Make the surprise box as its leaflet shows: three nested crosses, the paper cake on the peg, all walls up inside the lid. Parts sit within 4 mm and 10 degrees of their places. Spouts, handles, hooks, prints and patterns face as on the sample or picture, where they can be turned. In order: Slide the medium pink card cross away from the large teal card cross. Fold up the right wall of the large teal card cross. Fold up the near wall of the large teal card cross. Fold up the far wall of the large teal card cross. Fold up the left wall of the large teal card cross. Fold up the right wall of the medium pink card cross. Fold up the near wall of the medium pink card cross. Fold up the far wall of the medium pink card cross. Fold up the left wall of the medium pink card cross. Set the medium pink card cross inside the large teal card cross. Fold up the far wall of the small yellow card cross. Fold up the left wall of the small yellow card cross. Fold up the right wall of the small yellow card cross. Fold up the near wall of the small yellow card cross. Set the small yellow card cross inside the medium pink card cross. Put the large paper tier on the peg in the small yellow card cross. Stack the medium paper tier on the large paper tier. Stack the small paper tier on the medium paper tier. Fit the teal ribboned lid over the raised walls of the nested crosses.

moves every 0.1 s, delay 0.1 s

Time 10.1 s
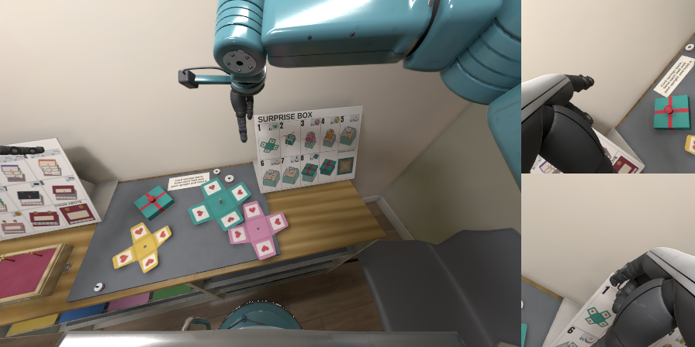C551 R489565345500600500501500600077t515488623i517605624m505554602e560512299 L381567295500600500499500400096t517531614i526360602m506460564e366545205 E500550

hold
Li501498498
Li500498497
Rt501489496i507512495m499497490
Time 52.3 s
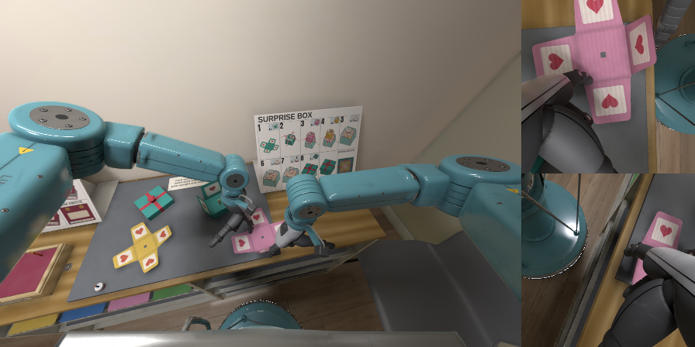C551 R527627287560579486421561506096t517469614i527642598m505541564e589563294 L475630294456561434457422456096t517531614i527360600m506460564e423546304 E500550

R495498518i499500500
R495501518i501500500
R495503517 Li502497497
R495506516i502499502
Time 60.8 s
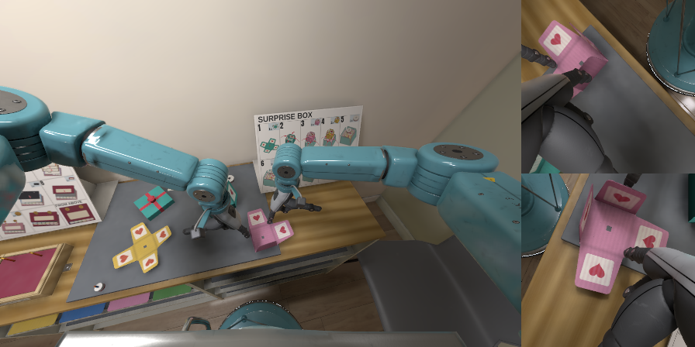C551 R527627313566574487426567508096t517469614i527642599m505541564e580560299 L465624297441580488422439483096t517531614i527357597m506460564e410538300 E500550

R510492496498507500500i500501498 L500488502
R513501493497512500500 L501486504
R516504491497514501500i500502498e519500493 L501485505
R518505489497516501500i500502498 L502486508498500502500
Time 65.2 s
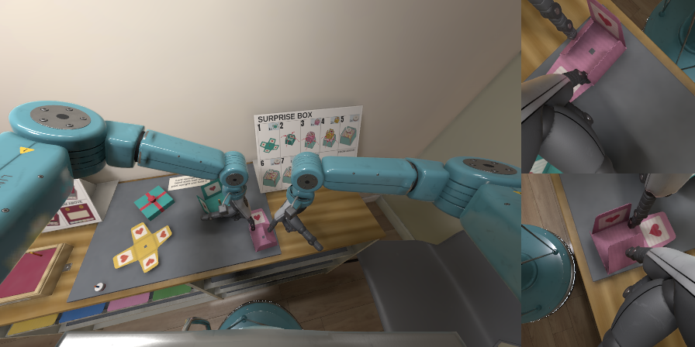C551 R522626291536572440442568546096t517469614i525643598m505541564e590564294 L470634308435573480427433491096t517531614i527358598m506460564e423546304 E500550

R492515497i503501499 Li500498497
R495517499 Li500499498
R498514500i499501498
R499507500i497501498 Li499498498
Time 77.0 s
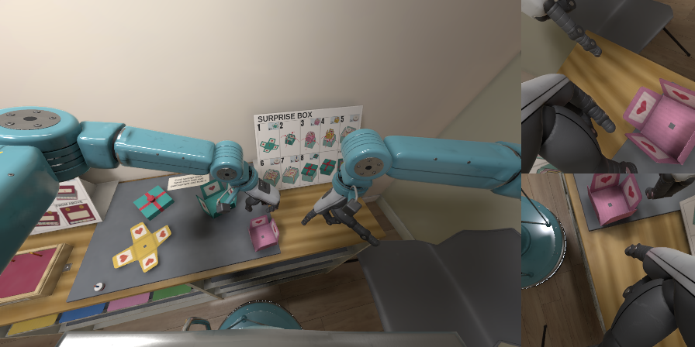C551 R548607290544574448445567549096t517469614i527644597m505541564e610549283 L500621313486599506401486495025t515485625i515433626m506457575e415547302 E500550

R516495505500499501500 L513503490499485488500t500489500
R513496504 L510503492499485487500t500498500
R509497503500499500500 L510506492500488489500t501490497i502512496m500500498
L514511490500493493500t500498500i499500500m501500500
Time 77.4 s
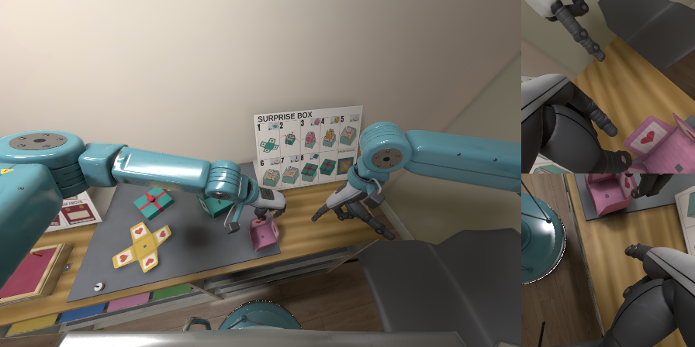C551 R555605292544574449443567548096t517469614i527644597m505541564e615548278 L506623309503600503403503475012t515474625i516437626m506457575e411556299 E500550

L514511491500497497500t499496500i499498500
Lt499499501m500500501
L502501499t500493498i501507498m500500499
Lt502483495i503518494m500500497
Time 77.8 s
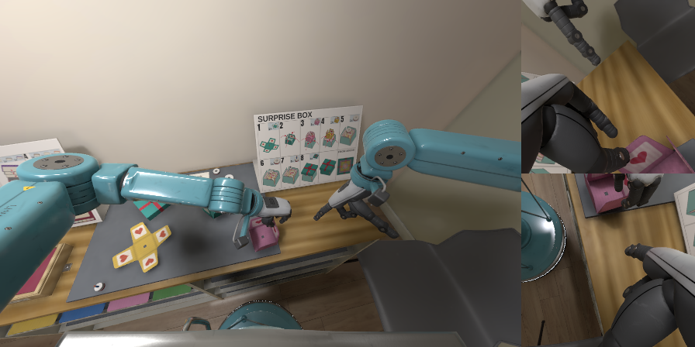C551 R556605292544574449443567547096t517469614i527644597m505541564e615548278 L511626306509600503406509469007t515469624i515439625m506456575e413564297 E500550

Lt500500501i500498501m499500500
L500502500m500500501
L499508500
L498514499
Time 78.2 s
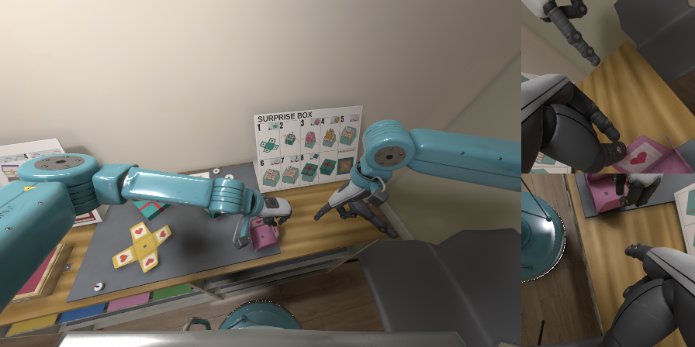C551 R556605292544574449443567547096t517469614i527644597m505541564e615548278 L511626306509600503406509469001t515465624i516442625m506456574e413565297 E500550

L498516500
L499515500
L500509499
hold
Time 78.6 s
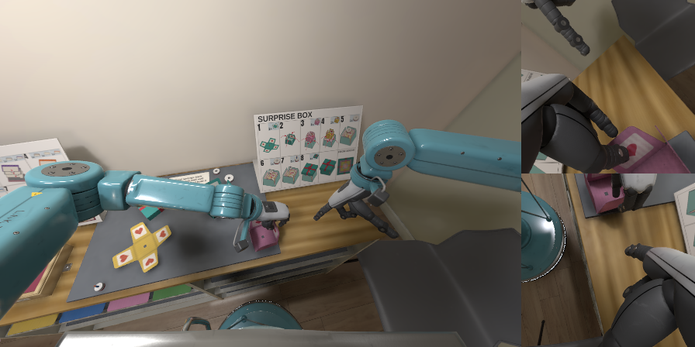C551 R556605292544574449443567547096t517469614i527644597m505541564e615548278 L511633305509600503405509469006t515468625i516438626m507456574e413569295 E500550

hold
hold
Ri500501499 Lt500493500i500506500
hold
Ri500501499 Lt500493500i501506500
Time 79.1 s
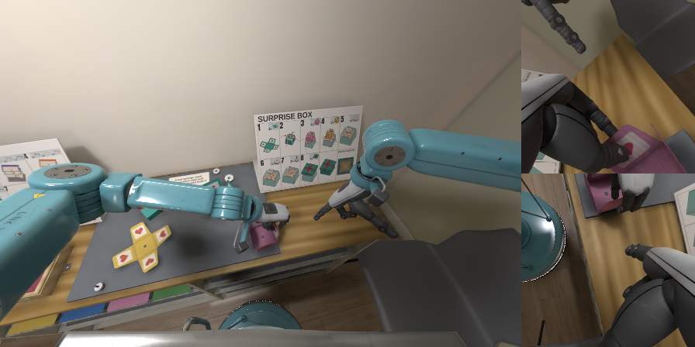C551 R556605292544574449443567547096t517469614i527644596m505541564e615548278 L511633305509600503406509469002t515465625i516441626m507456574e413569295 E500550

Ri500501498 Lt500493499i501507499
L500498501t500496499i500504499
L500495501t501493498i501507498m500500498
Ri500501498 L500490500t501491497i502508497m500500497e499491503
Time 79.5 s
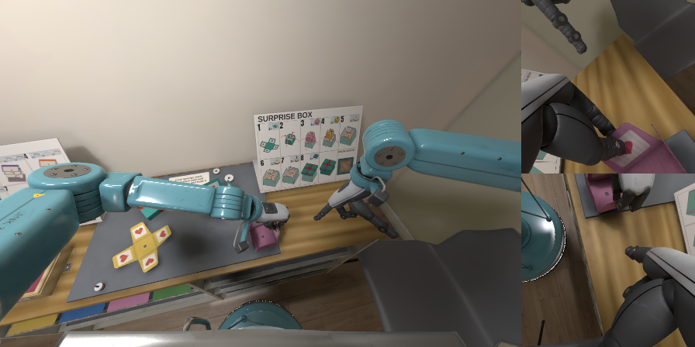C551 R556605292544574449443567547096t517469614i527644597m505541564e615548278 L511632306509600503406509469000t515460625i516446626m507456574e413569295 E500550

Ri500502498 L500486500m500500497
Ri500502498 L499480501i501508497m500500497
L498475501m500500497
Ri500501498 L497467503m500500497
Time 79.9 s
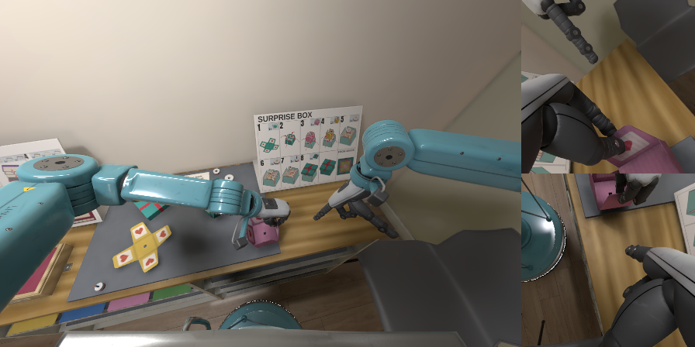C551 R556605292544574449443567547096t517469614i527645596m505541564e615548278 L510626306509600503406510469000t515459624i517447625m507456570e412565297 E500550

L496458504500499501500m500500497
L492455511499498502500
Ri500501498 L489459521499496502500m500500497e493463504
Ri500502498 L485471533498494503500
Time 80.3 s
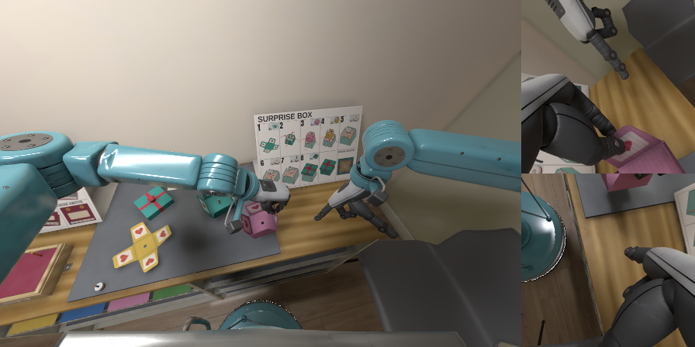C551 R556605292544574449443567547096t517469614i527643598m505541564e615548278 L508609309507600503406508467000t515459624i516447625m507456567e410554299 E500550

Ri500502498 L482485542498492505500m500500497
Ri500501498 L477495544497491506500
Ri500501498 L472499542498490506500
Ri500501498 L465499536498490506500m500499498
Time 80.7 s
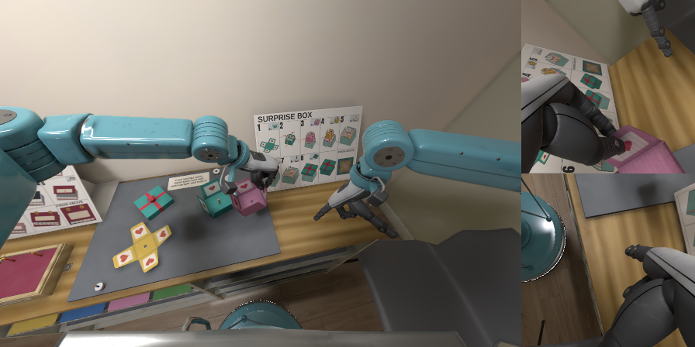C551 R556605292544574449443567547096t517469614i527644597m505541564e615548278 L499603326500600500410500456000t515459624i516447625m507456564e408544299 E500550

Ri501500500 L458500528498490506500
Ri500499501 L454501521498490507500
L453503518498490507500e481492490
L460508514498491506500
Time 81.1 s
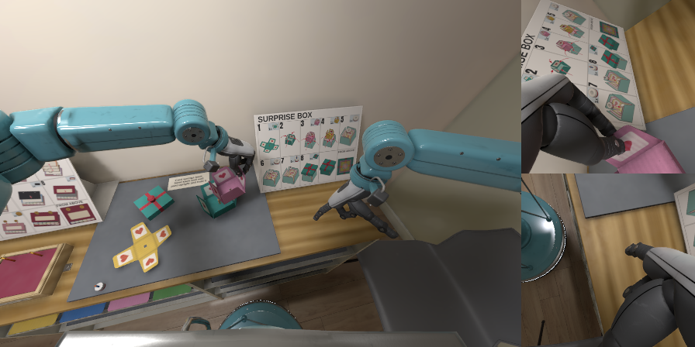C551 R556605292544574449443567547096t517469614i527643597m505541564e615548278 L479604338491599496419490442000t515459624i516447625m507455562e400541295 E500550

L470515510
L483515505499498502500
L493509502
hold
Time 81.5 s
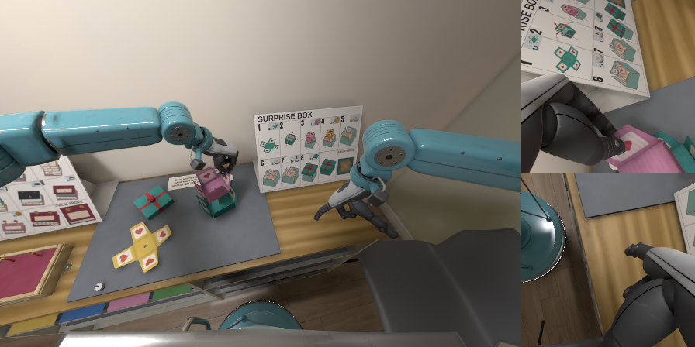C551 R556605292544574449443567547096t517469614i527643597m505541564e615548278 L471608340488599494422486438000t515459624i516447625m507455562e396542293 E500550

hold
L500500500
L500501500
L500509500
L500518499501499499500
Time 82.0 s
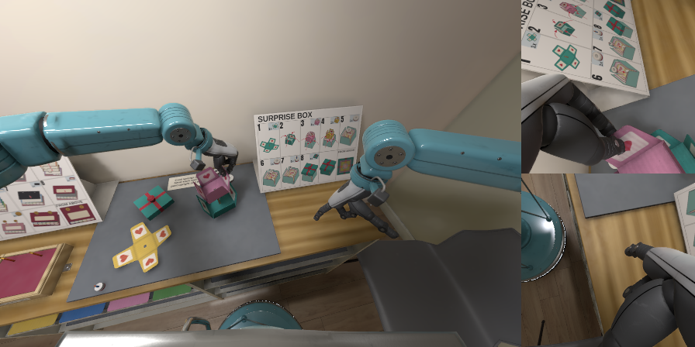C551 R556605292544574449443567547096t517469614i527643597m505541564e615548278 L470610340487599494422486438000t515459624i516447625m507455562e397543293 E500550

L499524499
L498525499501499498500
L499521499502500498500
L499517499502500498500
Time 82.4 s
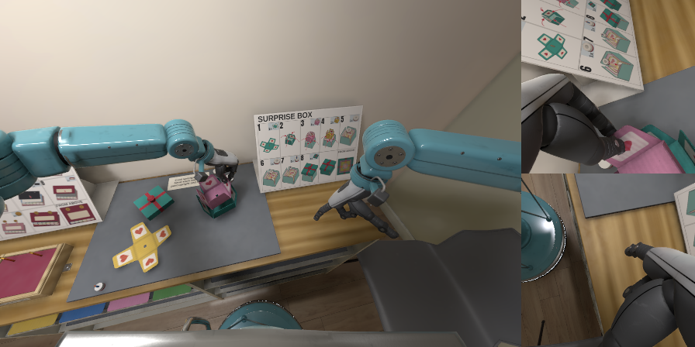C551 R556605292544574449443567547096t517469614i527643597m505541564e615548278 L470619340489599495423489437000t515459624i516447625m507455562e396548293 E500550

L499513499
L499509500
L500507500
L501507500e502501501
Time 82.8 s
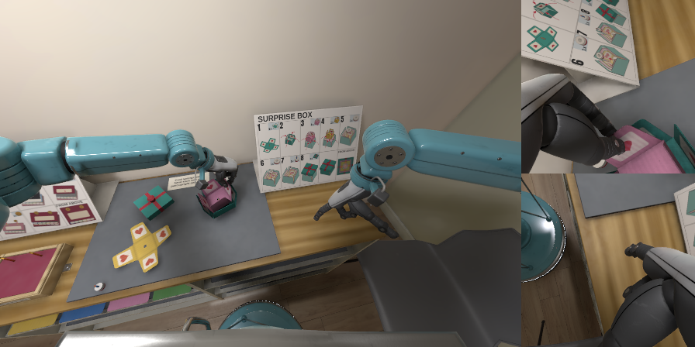C551 R556605292544574449443567547096t517469614i527643597m505541564e615548278 L470623340491599496423490437000t515459624i516447625m507455562e396551292 E500550

L500511499501500498500e500503499
L498515499502500497500
L495515498504500493500
L494513497506500490500
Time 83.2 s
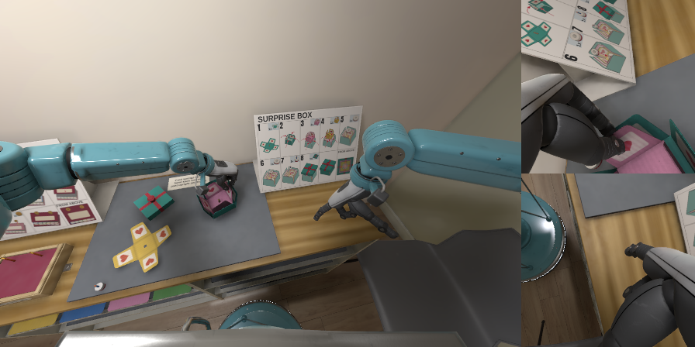C551 R556605292544574449443567547096t517469614i527643597m505541564e615548278 L470629340494600498422494437000t515459624i516447625m507455562e396553291 E500550

L492510495508500488500
L492509494509500487500
L495506496506500491500
hold
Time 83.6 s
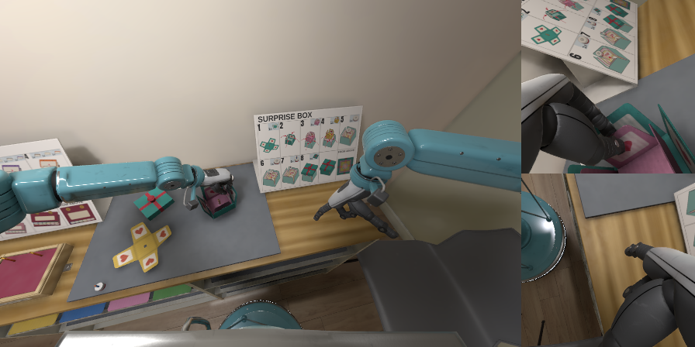C551 R556605292544574449443567547096t517469614i527643597m505541564e615548278 L467633338511599509423515438000t515459624i516447625m507455562e388560283 E500550

hold
L500500500
hold
Lt501496499i501504499
Lt500501500i500501500
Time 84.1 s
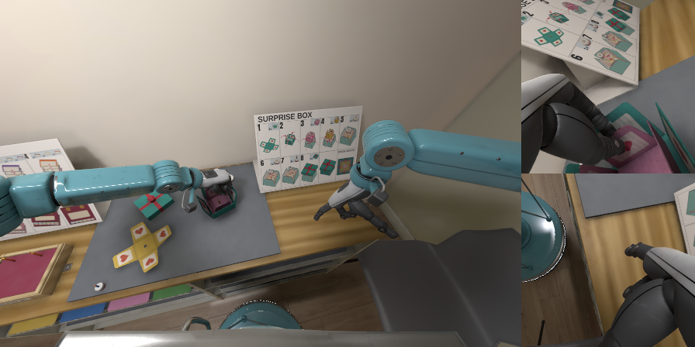C551 R556605292544574449443567547096t517469614i527643597m505541564e615548278 L467633338512599510423515438000t515459624i516447625m507455562e387560282 E500550

Li500499500
Lt500502500i500498500
Lt500502500
Lt500503500i499497500
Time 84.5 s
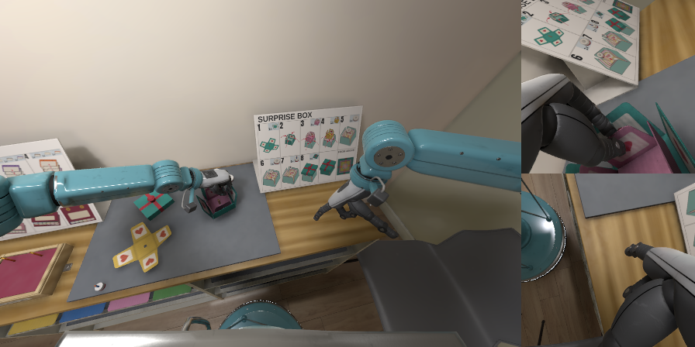C551 R556605292544574449443567547096t517469614i527643597m505541564e615548278 L467633338512599510423515438000t515461625i516446626m507455562e387560282 E500550

Lt500506500i499494500m500501504
Li499495500
Lm500501508
Li500498500m500500504
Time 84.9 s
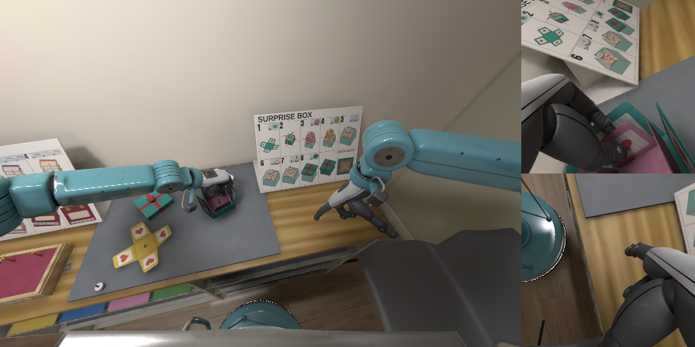C551 R556605292544574449443567547096t517469614i527643597m505541564e615548278 L467633338512599510423515438002t515466625i516441625m507456565e387560282 E500550

hold
Lm500500502
L499496500
L499489499
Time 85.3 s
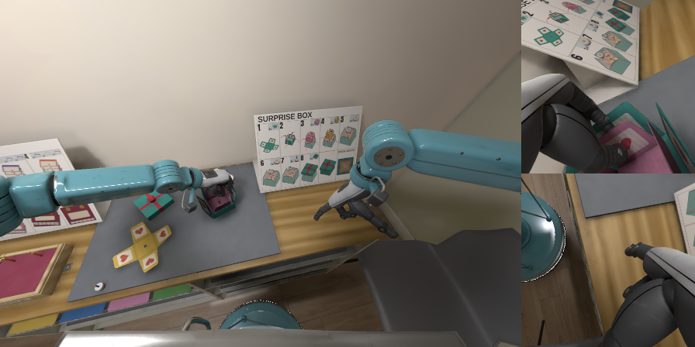C551 R556605292544574449443567547096t517469614i527643597m505541564e615548278 L467633338512599510423515438004t515467625i516439625m507456570e387560282 E500550

L498480499m499500502
L499472499m499500502
L500475500m500500502
L500487500m500500502
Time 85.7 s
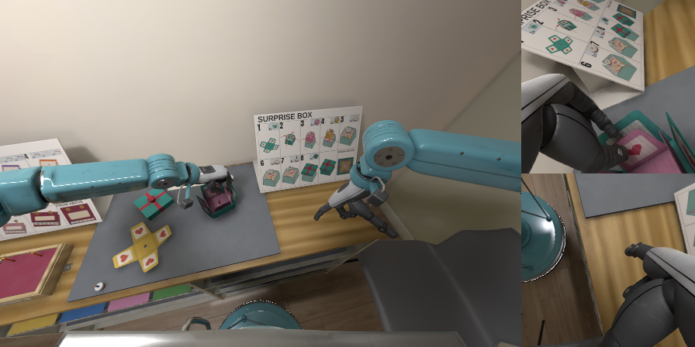C551 R556605292544574449443567547096t517469614i527643597m505541564e615548278 L467625338512599510423515438004t515467625i516439625m506457572e385557282 E500550

hold
hold
Lt500507500i503495500m499504492
Lt500524500i505488501m499503490
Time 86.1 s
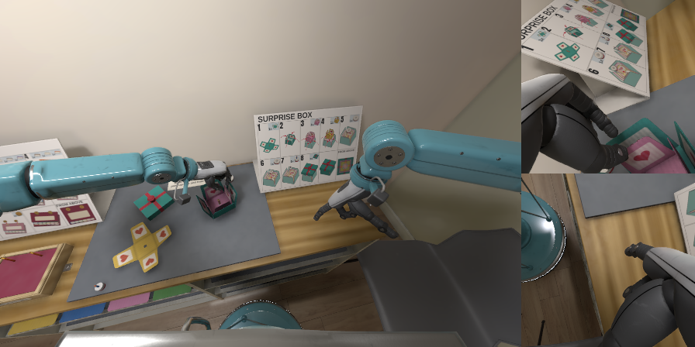C551 R556605292544574449443567547096t517469614i527643597m505541564e615548278 L467622338512599510423515438004t515467625i516439625m506457574e385555282 E500550

Lt501535500i504477502
Lt502532500i503478502
Lt503528497i502478500
Lt503524494i503478497
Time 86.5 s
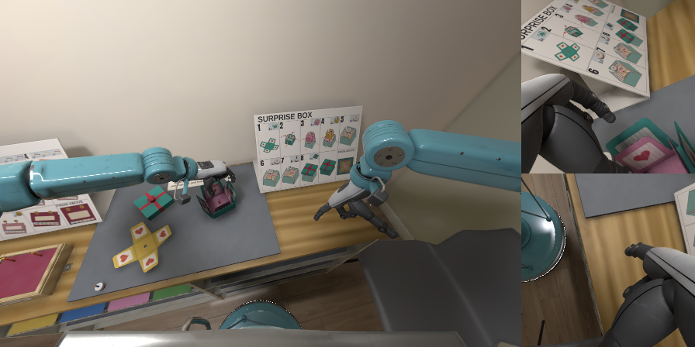C551 R556605292544574449443567547096t517469614i527643597m505541564e615548278 L467622338512599510423515438050t516502625i521415628m505460564e385555282 E500550

Lt501524490i503479495
Lt500519491i502482494
Lt499511494i501484493
Li501484492
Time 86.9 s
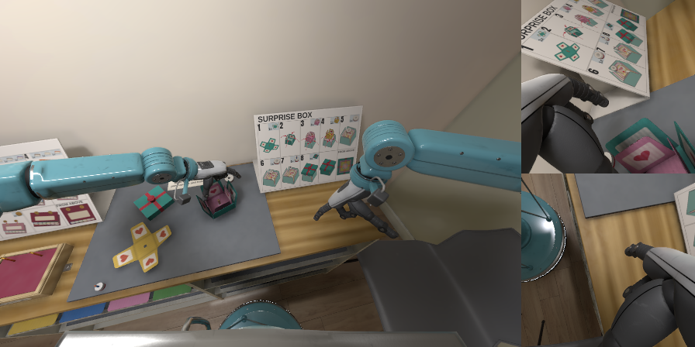C551 R556605292544574449443567547096t517469614i527643597m505541564e615548278 L467622338512599510423515438088t518528616i524391622m505460564e385555282 E500550

Li501484491
Li502485490
Li501487490
Li501488489 B499503500
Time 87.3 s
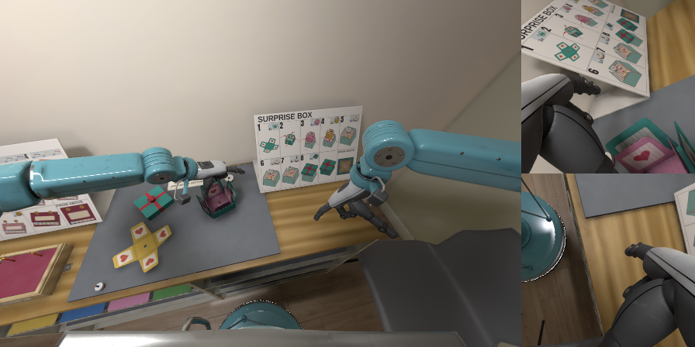C551 R556605292544574449443567547096t517469614i527643597m505541564e615548278 L467622338512599510423515438096t517530615i525371611m505460564e385555282 E500550

Li501488488 B497512500
Li501491490 B495526500
Li501495494 B493539501
B491550501
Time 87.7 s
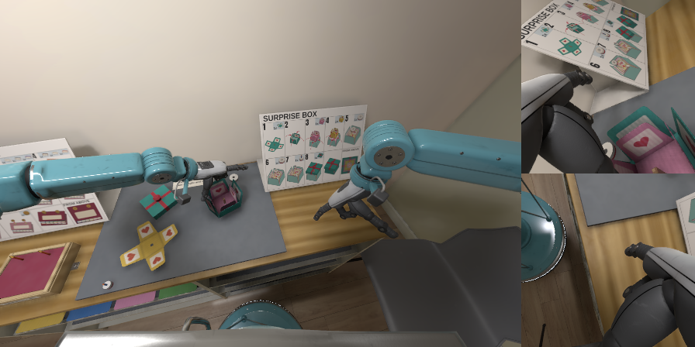C551 R556605292544574449443567547096t517469614i527643597m505541564e617548278 L466622338511599510423515438096t517530615i527358598m505460564e386555282 E500550

B489556501
B488560501
B488560501
B489557501
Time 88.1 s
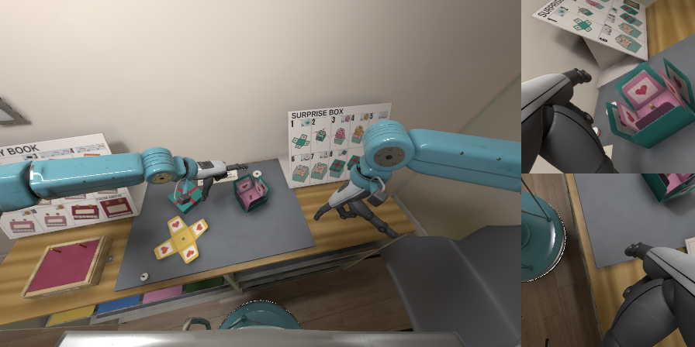C551 R556605292544574449443567547096t517469614i527643597m505541564e619548279 L467622338512599510423515438096t517530615i527357597m505460564e388555282 E500550

B491550501
B492540500
B494528500
B497515500
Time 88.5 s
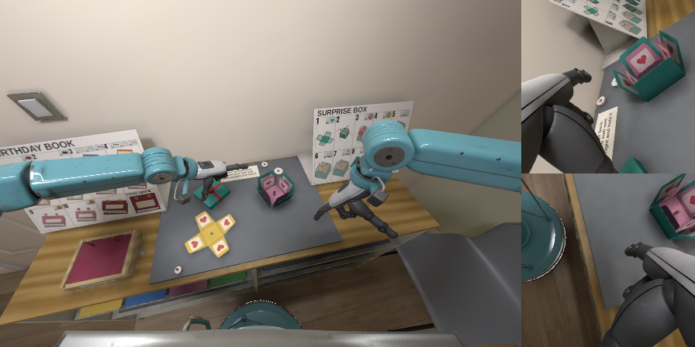C551 R556605292544574449443567547096t517469614i527643597m505541564e617548278 L467622338512599510423515438096t517530615i527357597m505460564e387555282 E500550

hold
hold
hold
hold
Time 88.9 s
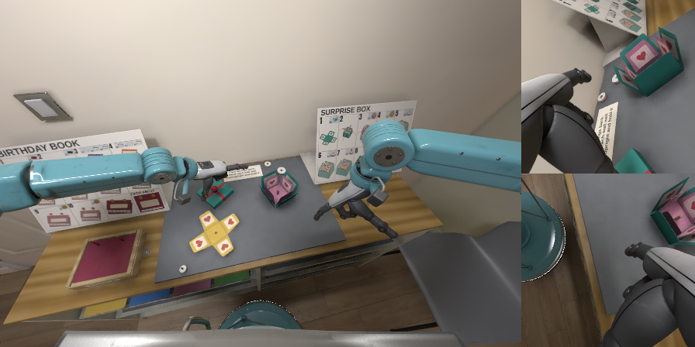C551 R556605292544574449443567547096t517469614i527643597m505541564e615548278 L467622338512599510423515438096t517530615i527357597m505460564e384555281 E500550

hold
hold
hold
R492503500501499501500 L494501490497498501500
R484507499502498501500 L488502479493496503500
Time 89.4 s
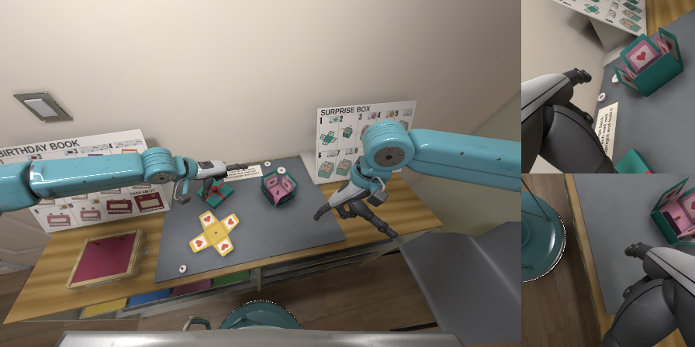C551 R556605292544574449443567547096t517469614i527643597m505541564e615548278 L467622338512599510423515438096t517530615i527357597m505460564e385555282 E500550

R475510499503497501500 L481502468489495505500
R469513499504496502500 L478503462487494506500
R465515499504496503500 L475503458485493507500
R462516499504496503500 L475503456484492507500
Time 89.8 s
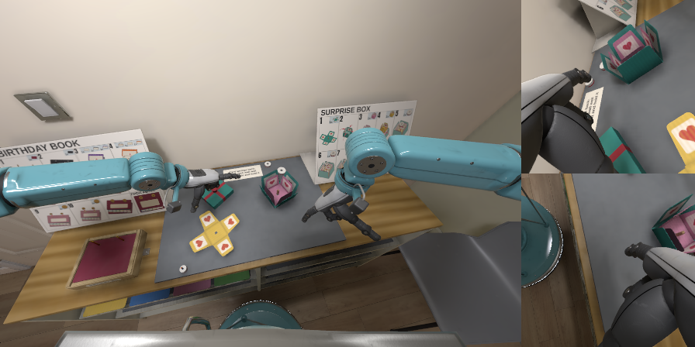C551 R547609292544577453440564548096t517469614i527643597m505541564e609551283 L460623326505600497427502431096t517530615i527357597m505460564e379553276 E500550

R462517499505496503500 L475503456484492507500
R461517499505495503500 L476503457484492507500e488491483
R461516499505495503500 L476502459484492507500
R461516499505496503500 L477502460484492507500
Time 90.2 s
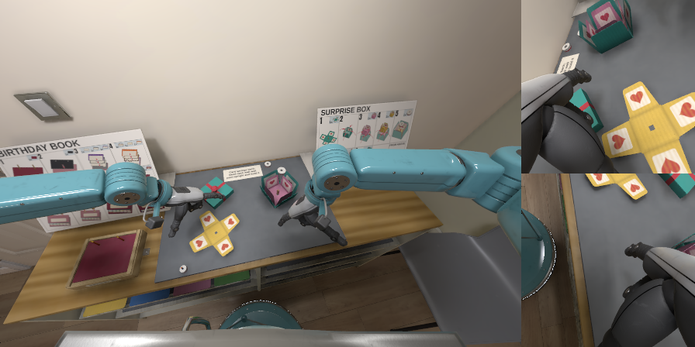C551 R531616292544581461434559547096t517469614i527643597m505541564e598557291 L449624307497597475437479426096t517530615i527357597m505460564e373550268 E500550

R461517499505496503500e468511513 L477503461484492507500
R461516500505495503500 L477503462484493507500
R461516500505495503500 L477504465484493507500
R462516500505495504500 L478505468484492507500
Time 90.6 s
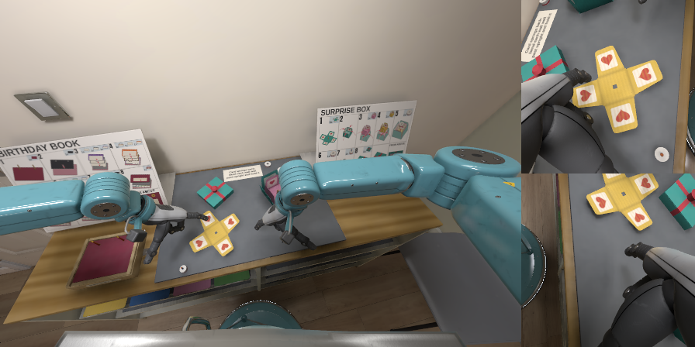C551 R514623292544585470429553547096t517469614i527643597m505541564e583561297 L439625290492588454448457426096t517530615i527357597m505460564e369548261 E500550

R464517500505495504500 L484501473485492507500
R467517500505495504500 L491497477485493507500
R473516500504496503500 L491502480489495505500
R480514500 L489509482494497502500
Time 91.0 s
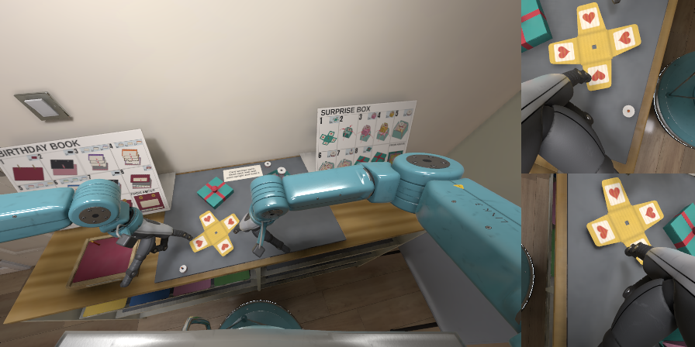C551 R499630293541588479424547545096t517469614i527643597m505541564e570567299 L432625277490575435461437433096t517530615i527357597m505460564e368548257 E500550

R489509500 L491509488498499501500
R496503500 L497504495
hold
hold
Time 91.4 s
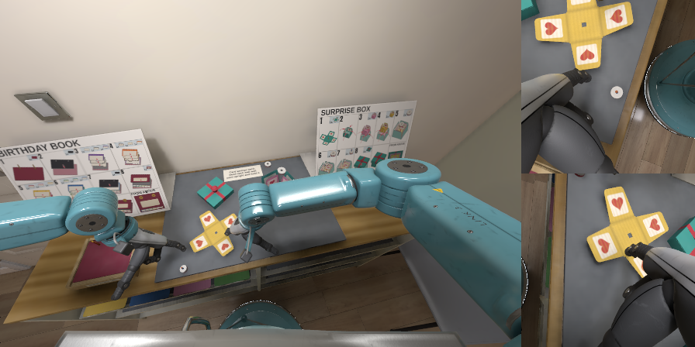C551 R494634293541589481422545544096t517469614i527643597m505541564e565570298 L429627272490572431465433435096t517530615i527357597m505460564e367549254 E500550

hold
R498508502501500500500 L500508501i500500501
R495516504 L501516501
R494518504 L503518503i500500501
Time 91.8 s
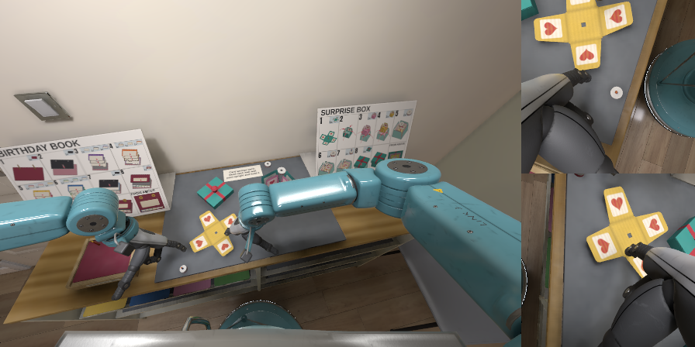C551 R493635293540590481422544545096t517469614i527643597m505541564e565570298 L429629272490572431465433435096t517530615i527356596m505460564e367549255 E500550

R495515504e494504499 L506514505i500499499e506504513
R497509502 L508508506
R499504501 L508502506i500499498
Ri500499502 L506499505
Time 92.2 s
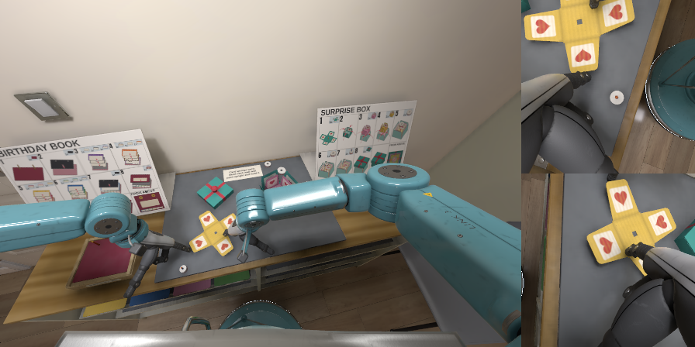C551 R491640295540590482422544545096t517469614i527643597m505541564e562572297 L431634273490572431465432435096t517530615i527356597m505460564e369551260 E500550

Ri501499502 L505497504i501499498
L504493503i502499498
Ri501499501 L504491503i502499498
Ri501501498 L506489505i502499498
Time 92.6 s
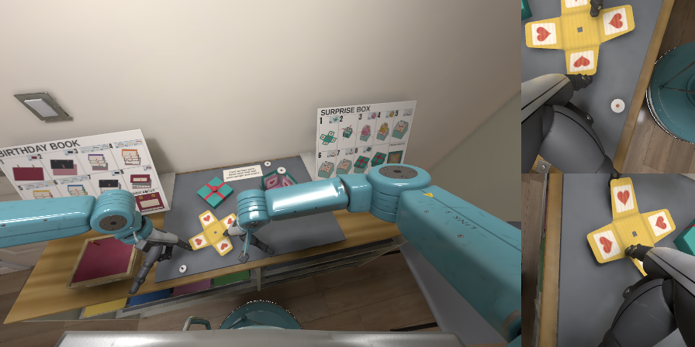C551 R491641295539590482421543545096t517469614i527643597m505541564e563572297 L433633275490572431465433435096t517530615i526359600m505460564e370551262 E500550

L509487507i501499498
L511488509i500498498
Ri500501499 L512491511i500498498
Ri499500501 L513494511i499498498
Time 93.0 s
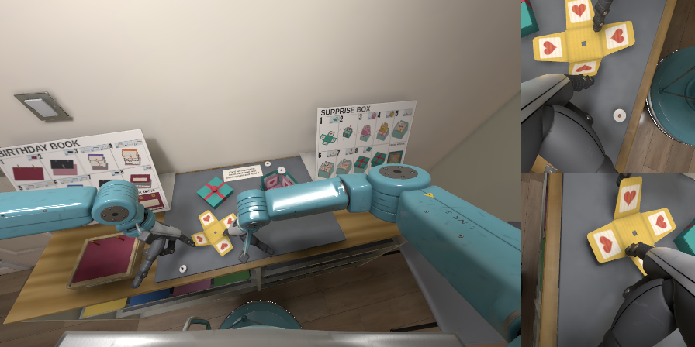C551 R491641295539590482422543545096t517469614i527644596m505541564e563572297 L436628278490572431465433435096t517530615i527360602m505460564e371550265 E500550

Ri499499502 L514495511i498498498
Ri499497504 L513497510
Ri501500500 L512499510
Ri501501498 L511502509i500499498
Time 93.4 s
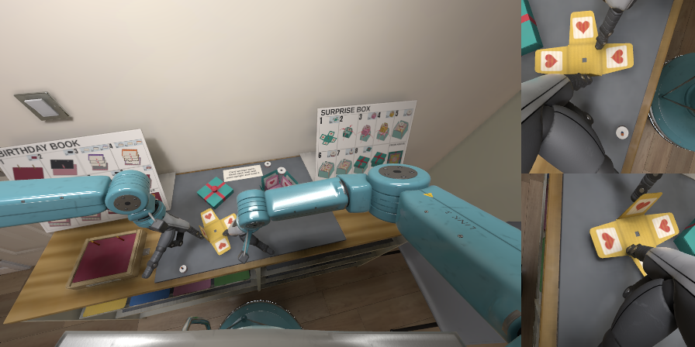C551 R491641295539590482422543545096t517469614i526645596m505541564e563572297 L442626282490572431465432435096t517530615i525358599m505460564e375551271 E500550

Ri502501499 L511504509i502499498
Ri502501499 L511507508i503499498
Ri502500500 L510509508i504499498
Ri502501498 L507512506i503499498
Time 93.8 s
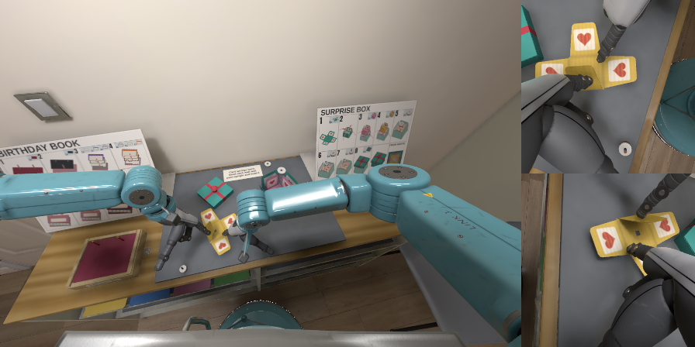C551 R491641295539590482422543545096t517469614i527646594m505541564e563572297 L446627286490572431465432435096t517530615i526360601m505460564e379552276 E500550

L505513504e507503507
Ri501500499 L503509502i500498498
Ri499497503 Li497498498
Ri498497504
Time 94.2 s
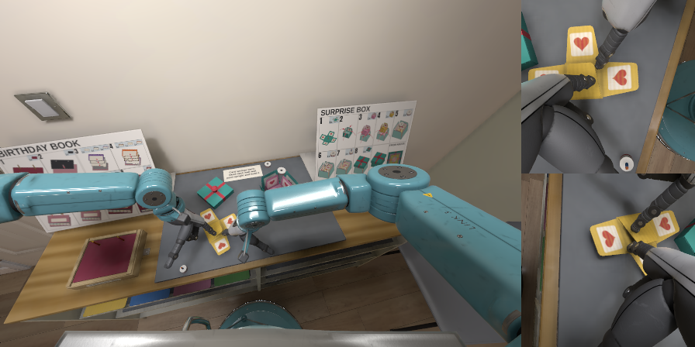C551 R491641295540590482422543545096t517469614i528647592m505541564e563573297 L449632287490572431465432435096t517530615i528361603m505460564e382554279 E500550

Ri498499502 Li497498498
Ri498499502 Li497498498
Li499499498
Ri499497504 Li500499498
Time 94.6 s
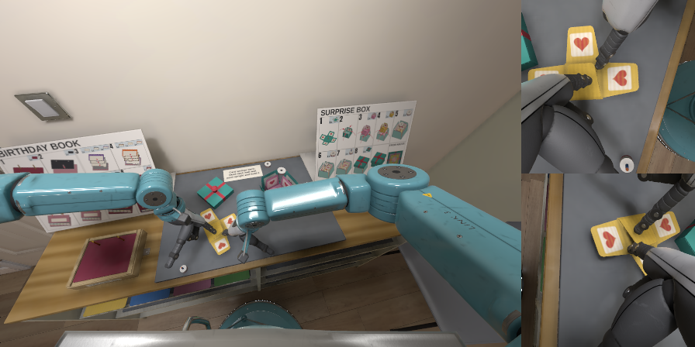C551 R491641295540590482422543545096t517469614i526646593m505541564e563573297 L449632287490572431465433435096t517530615i524358600m505460564e382554279 E500550

Ri500497504 Li503499498
Ri501497504 Li504499498
Ri502497504 L499499499i504499498
Ri502497504 L497493498
